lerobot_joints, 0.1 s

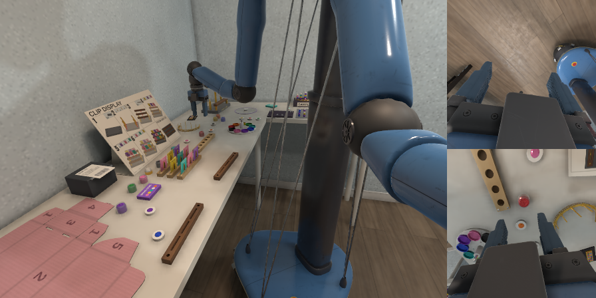R joints 65 1 110 0 -111 -113, 231 -537 130, 0 -1 -100, 74 -67 0, 52. L joints 64 27 77 0 -104 -64, 307 677 146, 0 0 -100, 0 -100 0, 94. Torso joints 773. Base. Camera 497 627 473, -28 -86 -43, -94 34 -7
{"right_j1.pos": 64.7, "right_j2.pos": 1.2, "right_j3.pos": 109.7, "right_j4.pos": -0.3, "right_j5.pos": -110.5, "right_j6.pos": -112.6, "right_grip.pos": 56, "left_j1.pos": 63.7, "left_j2.pos": 26.8, "left_j3.pos": 76.9, "left_j4.pos": 0.0, "left_j5.pos": -103.7, "left_j6.pos": -63.8, "left_grip.pos": 100, "t1.pos": 772.9, "forward.pos": 0.0, "left.pos": 0.0, "turn_left.pos": 0.0}

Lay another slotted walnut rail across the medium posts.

{"right_j1.pos": 57.6, "right_j2.pos": -3.4, "right_j3.pos": 114.2, "right_j4.pos": 0.2, "right_j5.pos": -110.6, "right_j6.pos": -105.8, "right_grip.pos": 56, "left_j1.pos": 63.8, "left_j2.pos": 26.9, "left_j3.pos": 76.9, "left_j4.pos": 0.0, "left_j5.pos": -103.7, "left_j6.pos": -63.8, "left_grip.pos": 100, "t1.pos": 772.9, "forward.pos": -0.1, "left.pos": -0.2, "turn_left.pos": 0.0}
